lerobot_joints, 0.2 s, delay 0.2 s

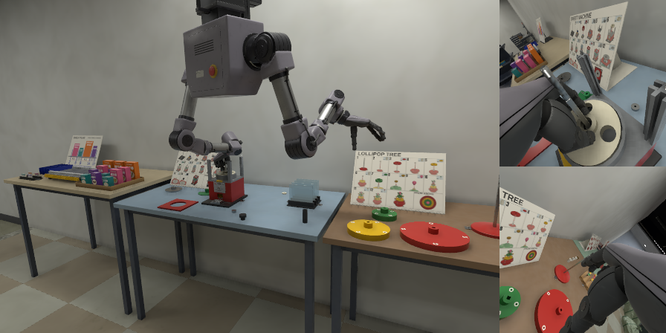R joints 5 12 122 146 92 -150, 480 -354 354, 5 -39 -92, 70 -64 31, 96, tips 15 -12 123, 26 105 124, 5 106 125, -16 106 122, -40 102 103. L joints -26 0 108 -40 -78 108, 272 382 175, 22 3 -98, 11 -99 -1, 15, tips 15 -27 125, 22 -69 126, 5 -45 63, -12 -43 55, -28 -41 51. Torso joints 694. Base. Camera -741 -953 524, 66 73 -20, 74 -67 -4
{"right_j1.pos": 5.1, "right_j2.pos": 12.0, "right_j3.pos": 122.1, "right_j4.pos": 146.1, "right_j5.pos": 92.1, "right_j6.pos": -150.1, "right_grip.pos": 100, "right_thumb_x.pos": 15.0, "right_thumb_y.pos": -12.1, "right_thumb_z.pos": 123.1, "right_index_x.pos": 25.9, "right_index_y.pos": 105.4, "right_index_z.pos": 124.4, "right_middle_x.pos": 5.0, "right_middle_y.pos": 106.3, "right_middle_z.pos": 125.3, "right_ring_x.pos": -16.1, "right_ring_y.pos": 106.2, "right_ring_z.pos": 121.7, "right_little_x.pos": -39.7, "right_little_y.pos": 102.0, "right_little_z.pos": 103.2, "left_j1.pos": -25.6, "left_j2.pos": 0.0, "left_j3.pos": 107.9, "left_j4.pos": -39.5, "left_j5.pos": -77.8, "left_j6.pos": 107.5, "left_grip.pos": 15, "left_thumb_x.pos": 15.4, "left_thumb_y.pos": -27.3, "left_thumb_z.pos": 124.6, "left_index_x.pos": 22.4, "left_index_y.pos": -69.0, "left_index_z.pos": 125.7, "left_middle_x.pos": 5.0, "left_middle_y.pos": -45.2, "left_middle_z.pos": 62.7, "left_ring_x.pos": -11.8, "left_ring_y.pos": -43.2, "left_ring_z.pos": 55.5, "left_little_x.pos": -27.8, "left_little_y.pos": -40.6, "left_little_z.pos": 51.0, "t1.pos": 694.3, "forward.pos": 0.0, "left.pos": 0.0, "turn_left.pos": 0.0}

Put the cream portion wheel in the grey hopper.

{"right_j1.pos": 5.1, "right_j2.pos": 12.0, "right_j3.pos": 122.0, "right_j4.pos": 146.1, "right_j5.pos": 92.1, "right_j6.pos": -150.1, "right_grip.pos": 100, "right_thumb_x.pos": 15.0, "right_thumb_y.pos": -12.0, "right_thumb_z.pos": 123.1, "right_index_x.pos": 25.9, "right_index_y.pos": 105.4, "right_index_z.pos": 124.4, "right_middle_x.pos": 5.0, "right_middle_y.pos": 106.3, "right_middle_z.pos": 125.3, "right_ring_x.pos": -16.1, "right_ring_y.pos": 106.2, "right_ring_z.pos": 121.8, "right_little_x.pos": -39.7, "right_little_y.pos": 102.0, "right_little_z.pos": 103.2, "left_j1.pos": -25.4, "left_j2.pos": 0.1, "left_j3.pos": 105.9, "left_j4.pos": -39.7, "left_j5.pos": -76.4, "left_j6.pos": 108.7, "left_grip.pos": 0, "left_thumb_x.pos": 18.6, "left_thumb_y.pos": -48.3, "left_thumb_z.pos": 118.6, "left_index_x.pos": 20.4, "left_index_y.pos": -47.1, "left_index_z.pos": 118.7, "left_middle_x.pos": 5.0, "left_middle_y.pos": -45.2, "left_middle_z.pos": 62.6, "left_ring_x.pos": -11.6, "left_ring_y.pos": -43.2, "left_ring_z.pos": 55.5, "left_little_x.pos": -27.6, "left_little_y.pos": -40.7, "left_little_z.pos": 51.0, "t1.pos": 694.3, "forward.pos": 0.0, "left.pos": -0.2, "turn_left.pos": 0.0}
